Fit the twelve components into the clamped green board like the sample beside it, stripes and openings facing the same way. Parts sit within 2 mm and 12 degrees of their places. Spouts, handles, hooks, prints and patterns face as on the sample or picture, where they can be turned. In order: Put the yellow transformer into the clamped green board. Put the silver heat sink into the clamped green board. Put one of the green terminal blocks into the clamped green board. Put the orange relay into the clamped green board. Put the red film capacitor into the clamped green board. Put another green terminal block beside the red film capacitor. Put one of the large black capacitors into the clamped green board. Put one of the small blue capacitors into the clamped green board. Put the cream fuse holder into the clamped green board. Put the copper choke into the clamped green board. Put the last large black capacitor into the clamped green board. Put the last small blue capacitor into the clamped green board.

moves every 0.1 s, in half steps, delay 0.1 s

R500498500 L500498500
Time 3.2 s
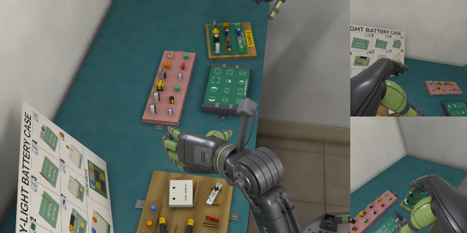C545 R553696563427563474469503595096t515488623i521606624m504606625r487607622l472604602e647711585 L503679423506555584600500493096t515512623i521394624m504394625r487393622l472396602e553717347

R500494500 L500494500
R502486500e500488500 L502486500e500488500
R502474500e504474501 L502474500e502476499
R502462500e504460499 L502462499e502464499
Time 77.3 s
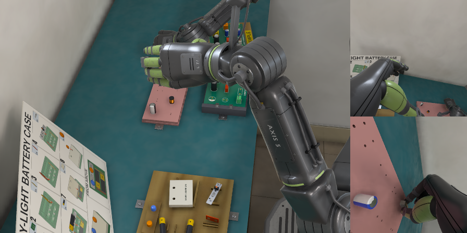C545 R482744573511576564402500517000t515534625i516555626m507543574r490540566l478539559e560684581 L496636435493555583600500509096t515512623i521394624m504394625r487393622l472396602e556674368

R503490503t502511497i502490497m500500497l501501497
R503482503m500500497r500500497
R504470501i502489497m500500497l500500498
R507464496m500500497r500500497l500500498
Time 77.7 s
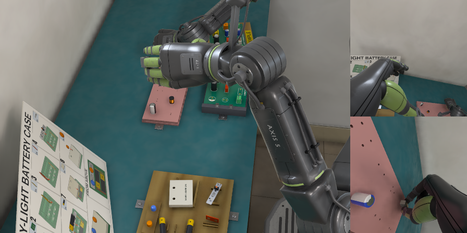C545 R482743573511576564402500517000t515536624i516556626m507543571r490540563l479540556e560683582 L496636435493555583600500509096t515512623i521394624m504394625r487393622l472396602e556674368

R516458485e498478508
R529458476m500500497r500500497l500501498e498478508
R544464464e502486509
R555474454e501492504
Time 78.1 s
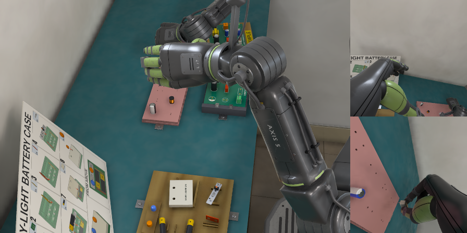C545 R485735570511576564401500517000t515535625i517555626m507543567r491540560l479540554e560679584 L496636435493555583600500509096t515512623i521394624m504394625r487393622l472396602e556674368

R563484444m500500497r499501498l500501498
R569492437
R577498431500502500500
R580500427m500501499r500501499l500500499
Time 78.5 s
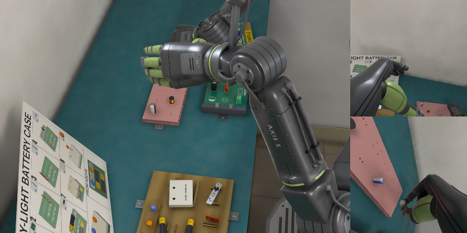C545 R498731558511576564401499517000t515535625i517555626m507543564r490541557l478542552e561679585 L496636435493555583600500509096t515512623i521394624m504394625r487393622l472396602e556674368

R582500426
R580500425e473498458
R578504429m500501500r500502499e455450448
R572508433e448430434
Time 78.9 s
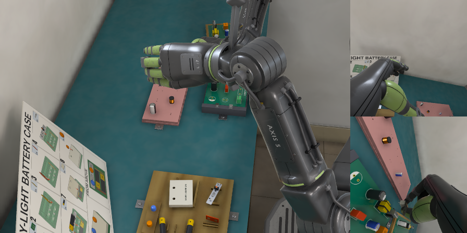C545 R515732542511576564402499518000t515535625i517555626m507544563r490542556l478542551e558682579 L496636435493555583600500509096t515512623i521394624m504394625r487393622l472396602e556674368

R566514440500502498500e456442429
R560520449e466466428
R549524461500502498500e477486436
R536524470e485498453
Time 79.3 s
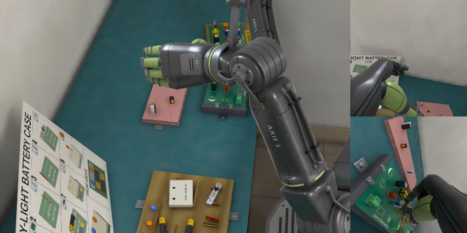C545 R529735529511576564402500518000t515535625i517555626m507545563r490543556l478542551e549671565 L496636435493555583600500509096t515512623i521394624m504394625r487393622l472396602e556674368

R521518483e490496465
R510512492e495496480
R505506497e498498493
hold
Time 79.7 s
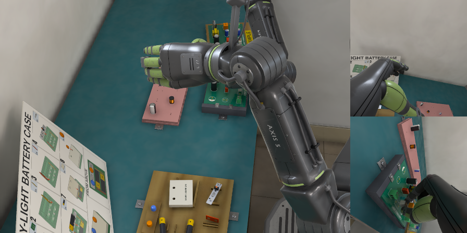C545 R534739524512575564402500519000t515535625i517555626m507545563r490543556l478542551e547670557 L496636435493555583600500509096t515512623i521394624m504394625r487393622l472396602e556674368

hold
hold
R501498502501500504500e498494493
R503500503503500513500e494488482
R504502501502500515500e493488478
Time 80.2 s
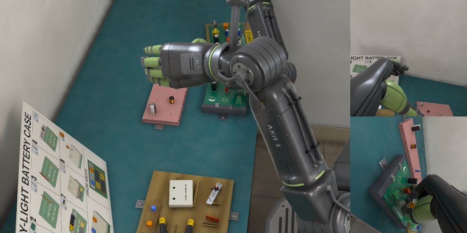C545 R534740524512576564402499519000t515535625i517555626m507545563r490543556l478542551e546669557 L496636435493555583600500509096t515512623i521394624m504394625r487393622l472396602e556673368

R502502500
R501504502500500502500
R501504502
R503506503
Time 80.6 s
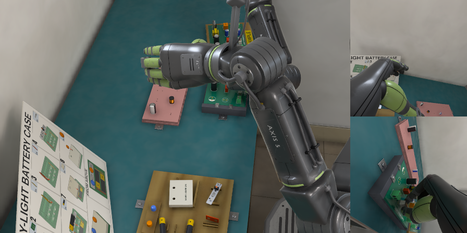C545 R534740524507575565402493519000t515535625i517555626m507545563r490543556l478542551e546668554 L496636435493555583600500509096t515512623i521394624m504394625r487393622l472396602e556674368

R502506500
R502504500
hold
hold
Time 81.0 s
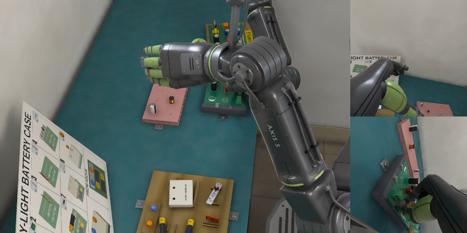C545 R534742524507575565402493519000t515535625i517555626m507545563r490543556l478542551e546669554 L496636435493555583600500509096t515512623i521394624m504394625r487393622l472396602e556674368

Rt502505499i501495498
R501498502t500499500i500499500
R501496502t500498500i500502500
Rt500496500i500504500
R502492500t500491500i499512499m500499503r500499502l500499501
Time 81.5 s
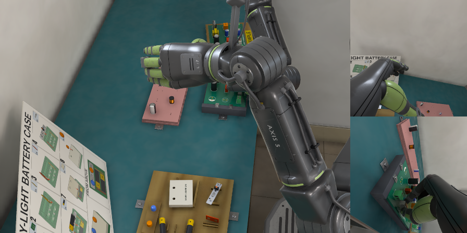C545 R534742524507576565402493519003t515533625i517557627m507545563r490543556l478542551e546669554 L496636435493555583600500509096t515512623i521394624m504394625r487393622l472396602e556674368

R502484500t500483499i498519498m500499506r500496504l501497503
R500474502498500501500t500489499i498514499m500499504r500499505l500499504
R493466502496500501500t500495500i499507500m500498505r500499503l500499503
R477462501489500501500m500500506r500500506l500500502
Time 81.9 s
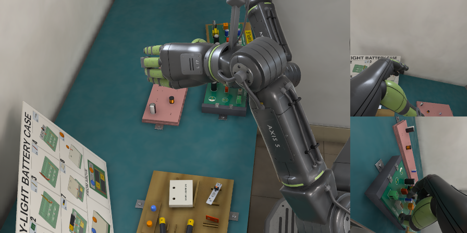C545 R534738524506576564402492519024t515519624i515573625m507544568r490541560l478540554e546667555 L496636435493555583600500509096t515512623i521394624m504394625r487393622l472396602e556674368

R461466499483500502500r500499505l500501503e505462528
R441474498475500502500l501500503e510464535
R426482498468498502500r500500502
R416488498464498503500
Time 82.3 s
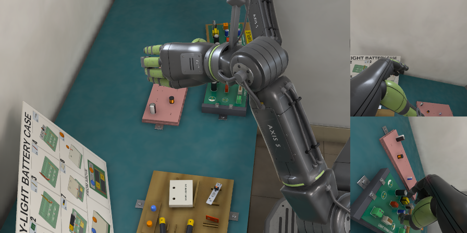C545 R523732523506585553402494520024t515520625i515574626m507544573r490540565l478540558e547660561 L496636435493555584600500509096t515512623i521394624m504394625r487393622l472396602e556673368

R410492496462498505500l500500501
R406500495459498506500l500500501e518508544
R406506497459498506500e516514537
R412514497462498505500e514524528
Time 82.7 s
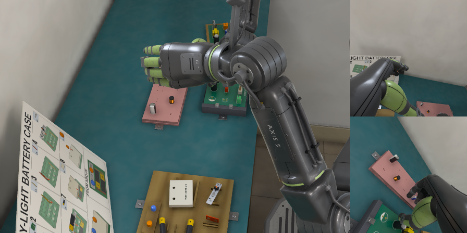C545 R503732521502596527402497519023t515520625i515574626m507544574r490540566l478540559e551659571 L496636435493555583600500509096t515512623i521394624m504394625r487393622l472396602e556674368

R420520497464498503500l500499501e508532516
R436526499470498503500e504532507 Le502500499
R453524499476500504500
R471518499485500502500
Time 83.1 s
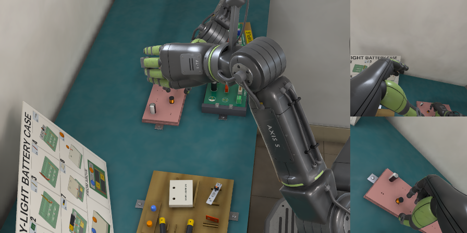C545 R487736519500600504402499519023t515520625i515574626m507544574r490540566l478539560e553665575 L495636435493555583600500509096t515512623i521394624m504394625r487393622l472396602e556674368

R490516500
R498506500498500501500
hold
hold
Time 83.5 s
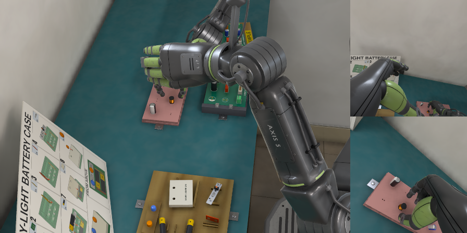C545 R484739519499600499402500519023t515520625i515574626m507544574r490540566l478539560e553668575 L496636435493555583600500509096t515512623i521394624m504394625r487393622l472396602e557673368

hold
R501504502t500507500i500493500
R501510504
R501516504i500493500
R503518503t500506500i500493500
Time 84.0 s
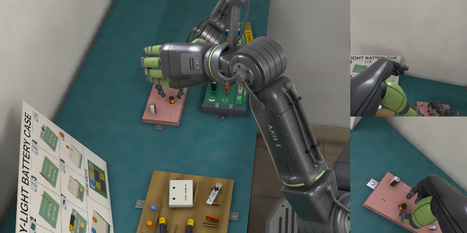C545 R484740519499600499402499519016t515525625i515569626m507544574r490540566l478539560e553669575 L496636435493555583600500509096t515512623i521394624m504394625r487393622l472396602e556673368

R504516501t500506500i500493500
R501510502i501493500
Rt500506500i501493500
Rt500506500i501493500
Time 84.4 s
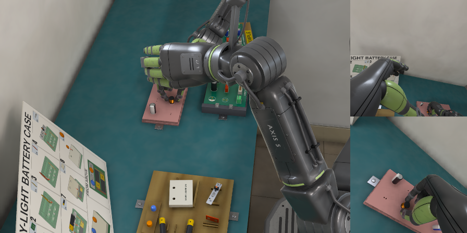C545 R484743520499600499402500519006t515532625i515561626m507544574r490540566l478539560e553671574 L496636435493555583600500509096t515512623i521394624m504394625r487393622l472396602e556673368

Rt500508497i501492497
Rt502523491i504477490m500500498r500500498l501501498
Rt505536481i508464479m500500497r500500497
Rt506540478i508461475l501501497
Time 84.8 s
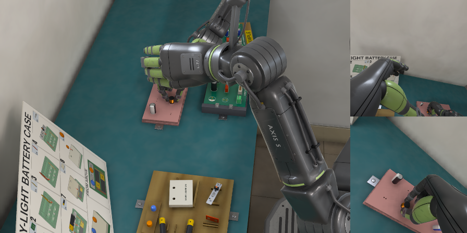C545 R484744520499600499402499519003t515533625i516559626m507544574r490540566l478539560e553671574 L496636435493555583600500509096t515512623i521394624m504394625r487393622l472396602e556673368

Ri507461475m500500497r500500497l501500497
Rt505537481i507463478m500500497r500500497
Rt504530487i505470485m500500497r500500497l500500498
Rt504522491i504477490m500500497r500500497l500500498
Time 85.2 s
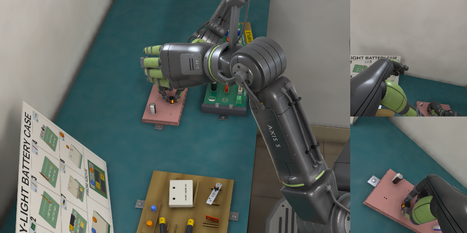C545 R484744519499600499402499519001t515535624i516558626m507544569r490540562l479539556e553671574 L496636435493555583600500509096t515512623i521394624m504394625r487393622l472396602e556673368

Rt503519493i503480492m500500497l500500498
Rm500500497r500501497l500501498
Rt503520493m500500497l500501498
hold
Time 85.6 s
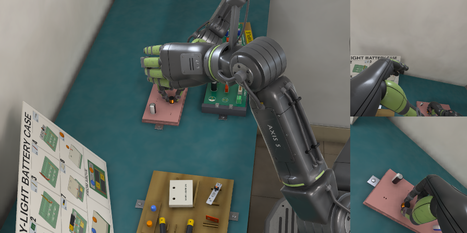C545 R483744520499600499402499519002t515534624i517558626m507544566r491540559l479540553e553671574 L496636435493555583600500509096t515512623i521394624m504394625r487393622l472396602e556673368

Rm500501498r499501498l500501498
hold
hold
R504494501
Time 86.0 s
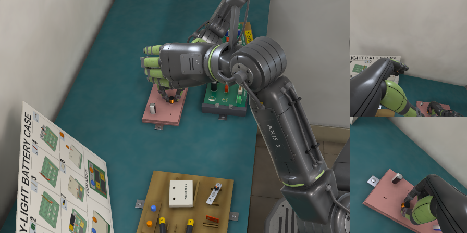C545 R483744520499600499402499519003t515534624i517558626m507545563r490542556l478541551e553671574 L496636435493555583600500509096t515512623i521394624m504394625r487393622l472396602e556673368

R502492500
R502488500t504522492i503477490r500501500
R502484500t504526490i504474488
R502482500t505530487i505470485
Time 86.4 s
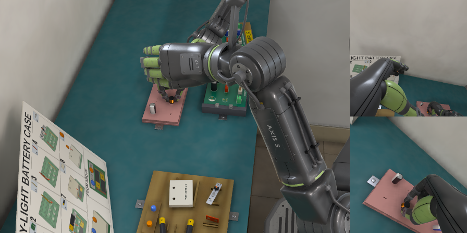C545 R484743520500600499402500519003t515534624i517558626m507545563r490542556l478541551e553671574 L495636435493555583600500509096t515512623i521394624m504394625r487393622l472396602e556673368

R504498501t506533484i506466482r500501500
Rt506535483i507465481
R503496503
Ri507465480
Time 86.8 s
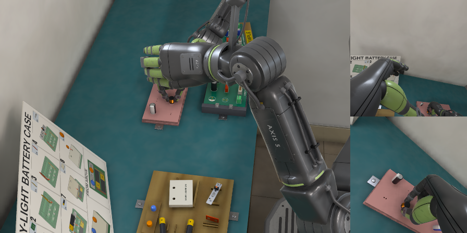C545 R484744520499600499402499519002t515535624i516558626m507545563r490543556l478541551e553671575 L496636435493555583600500509096t515512623i521394624m504394625r487393622l472396602e557673368

hold
hold
R506496501502500507500t507538479i508463477
R508496500503500513500t507540478i508461476
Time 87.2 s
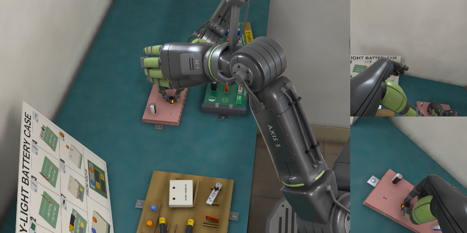C545 R483744520499600499402499519002t515534624i516557626m507545563r490543556l478541551e553671575 L496636435493555583600500509096t515512623i521394624m504394625r487393622l472396602e557673368

R511496499502500517500
R513494499502500515500t508539479
R510494500502500509500
R506494500t508536481i509459475
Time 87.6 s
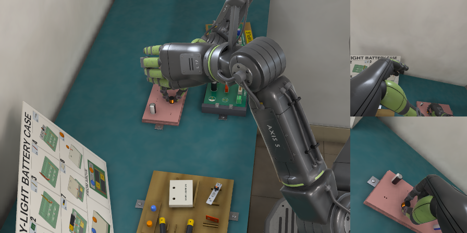C545 R484744519489599501402489519000t514537623i516560626m507545563r490543556l478541551e554673576 L495636435493555583600500509096t515512623i521394624m504394625r487393622l472396602e557673368

R506494500500500502500
hold
hold
R508494500500500506500
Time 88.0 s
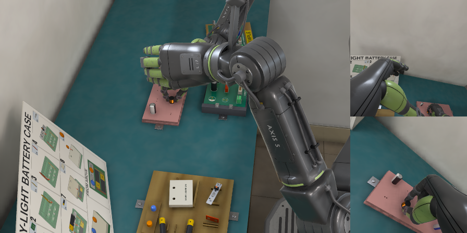C545 R484744519487599501403487518000t514538623i516560626m507545563r490543556l478541551e554673576 L495636435493555583600500509096t515512623i521394624m504394625r487393622l472396602e557673368

R513494499501500513500
R515494499502500515500
R515494498502500515500t509533482
R513494499501500511500e499500498
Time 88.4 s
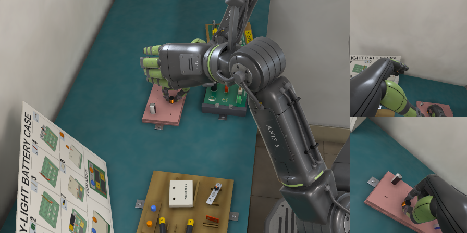C545 R485744519481598502403481518000t514539623i516561627m507545563r490543556l478541551e555675577 L495636435493555583600500509096t515512623i521394624m504394625r487393622l472396602e557673368

Re497492497
R509492498t509530484i510455474
hold
hold
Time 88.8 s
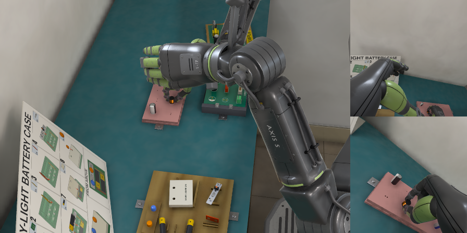C545 R485744519476597503405475518000t514540623i516563627m507545563r490543556l478541551e555675577 L495636435493555583600500509096t515512623i521394624m504394625r487393622l472396602e557673368

R511492499501500502500
R513492497501500504500
R516492496501500504500
R516492496501500504500
Rt509528485i510454473
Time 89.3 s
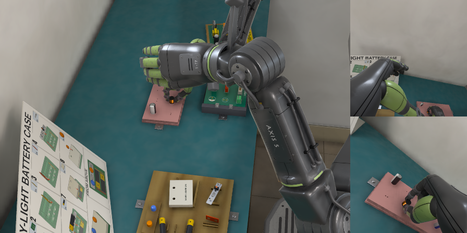C545 R486744519473596504405473518000t514542622i515564627m507545563r490543556l478541551e555676577 L495636435493555583600499509096t515512623i521394624m504394625r487393622l472396602e557673368

hold
R513492497
hold
Rt509526486i510453473
R516492496500500502500
hold
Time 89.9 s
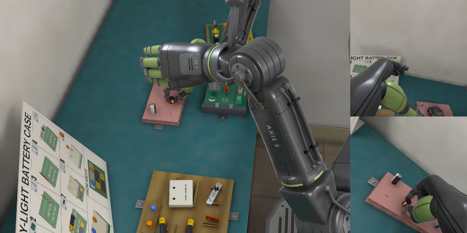C545 R486744519472596504406472518000t514542622i515565627m507545563r490543556l478541551e555676577 L495636435493555583600500509096t515512623i521394624m504394625r487393622l472396602e557673368

R517490496t506531481i509453473
R518490494
R518490494
hold
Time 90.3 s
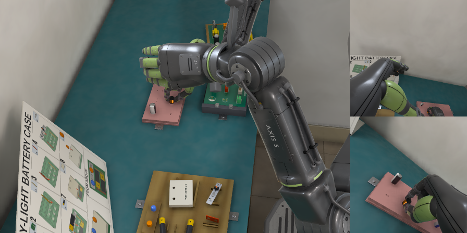C545 R486744519472596504406471518000t513544621i516567627m507545563r490543556l478541551e555676577 L495636435493555583600499509096t515512623i521394624m504394625r487393622l472396602e557673368

hold
Rt507527484
hold
hold
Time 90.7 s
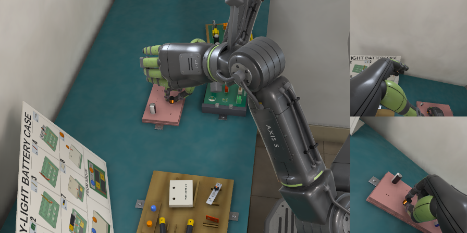C545 R487745519471596504406471518000t513546621i516568627m507545563r490543556l478541551e555676577 L495636435493555583600499509096t515512623i521394624m504394625r487393622l472396602e557673368

R516488496500498502500
R517488496
hold
hold
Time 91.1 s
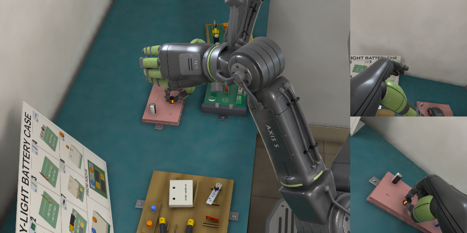C545 R487745519471596504406470517000t513547620i516569627m507545563r490543556l478541551e556677578 L495636435493555583600499509096t515512623i521394624m504394625r487393622l472396602e557673368

R517488496
hold
R517488496
hold
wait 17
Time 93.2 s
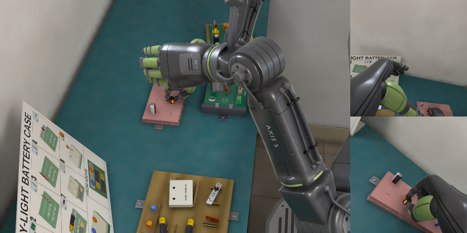C545 R487744519471595504406470518000t513548620i516570628m507545563r490543556l478541551e556677578 L495636435493555583600499509096t515512623i521394624m504394625r487393622l472396602e557673368

hold
hold
hold
hold
hold
hold
hold
R517490496500500500500
hold
hold
hold
R516490496
hold
hold
hold
hold
hold
R517490496
hold
hold
hold
R518490494
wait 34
R520490495
hold
Ri509446472
hold
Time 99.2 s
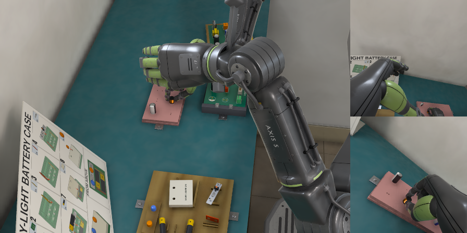C545 R488744519471596504406470518000t514550619i516572628m507545563r490543556l478541551e556677578 L495636435493555583600499509096t515512623i521394624m504394625r487393622l472396602e557673368

R517490496t506522486
hold
R517490496500500502500
hold
hold
hold
hold
hold
hold
hold
hold
hold
hold
hold
hold
hold
hold
hold
hold
hold
hold
hold
hold
hold
hold
hold
hold
hold
hold
hold
hold
hold
hold
R518490494
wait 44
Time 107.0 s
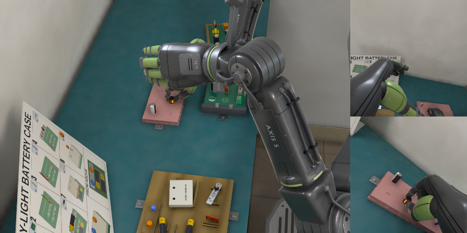C545 R488745519470595504406470518000t514551619i516572628m507545563r490543556l478541551e556677578 L495636435493555583600499509096t515512623i521394624m504394625r487393622l472396602e557673368

hold
hold
hold
hold
hold
hold
hold
hold
hold
hold
hold
hold
hold
hold
hold
hold
hold
hold
hold
hold
hold
hold
hold
hold
hold
hold
R519490497
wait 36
R519492497501500502500
hold
hold
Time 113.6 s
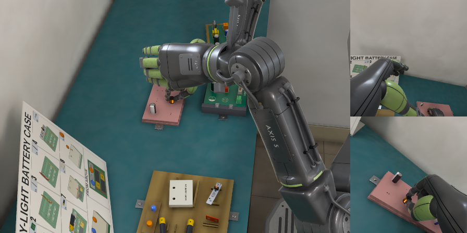C545 R488745519469595505407469518000t514552619i516573628m507545563r490543556l478541551e556677578 L495636435493555583600499509096t515512623i521394624m504394625r487393622l472396602e557673368

R517492496
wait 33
R515490498498500493500
R513488499497500487500
R508486500498500485500
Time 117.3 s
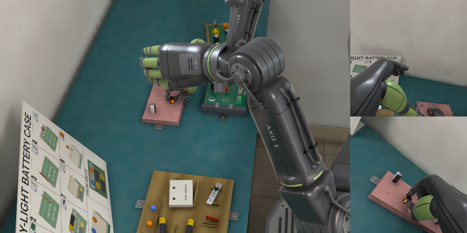C545 R488745519471595504406470518000t514552619i516573628m507545563r490543556l478541551e556677578 L495636435493555583600499509096t515512623i521394624m504394625r487393622l472396602e557673368

R508486500498500485500
R508486500
R510488500499500496500
hold
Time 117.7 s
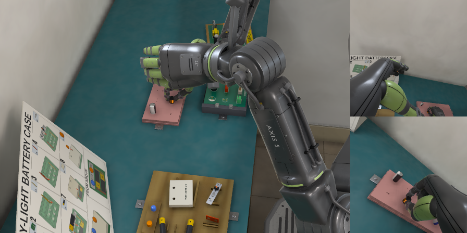C545 R488744519480598503404479518000t514550619i516572628m507545563r490543556l478541551e555675578 L495636435493555583600500509096t515512623i521394624m504394625r487393622l472396602e557673368

hold
R508490500
R506490501
R504492501
R501492502
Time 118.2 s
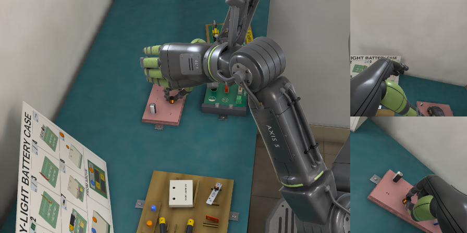C545 R487744519480598503404480518000t514550620i516572627m507545563r490543556l478541551e555675578 L495636435493555583600500509096t515512623i521394624m504394625r487393622l472396602e557673368

hold
Rt506525484i509448474
hold
hold
R503496503t505520489i506459484
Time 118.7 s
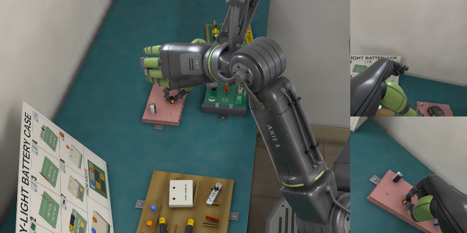C545 R487744519480598503404480518000t514548620i515570627m507545563r490543556l478541551e555675577 L495636435493555583600500509096t515512623i521394624m504394625r487393622l472396602e557673368

R501498502502500500500t502507497i502485497
R501498502500500498500t500499500i500502500
R501498502500500494500t500498500i500505500
R495500505499500489500t500496500i499506499e494488492
R486500505498500485500t501484502m500499505r500498503l500500503
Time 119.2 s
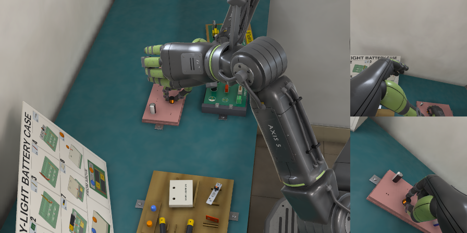C545 R487744519482598503403482518000t513545621i516572627m507545563r490543556l478541551e555675577 L496636435493555583600500509096t515512623i521394624m504394625r487393622l472396602e557673368

R484500506498500483500t501480503i499498499m500499506r500497504l500499503
R486500505496500483500t502479503i500494499m500500506r500498506l501498506
R493498502497500487500t501491502m499500506l500499504
R498498501498500493500i500496499m499499505l500500503
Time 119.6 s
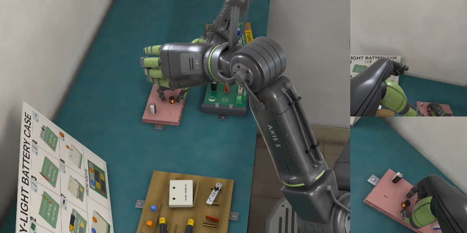C545 R484744520494600501402494518016t514527623i515572626m507544568r490540560l478540554e554672575 L495636435493555583600500509096t515512623i521394624m504394625r487393622l472396602e557673368

Rr500500502l500500502
Rm500500502r500500502
Rt501501500i500499500r500500502
Rt501502500r500500502l500500501
Rm500500501r500500502
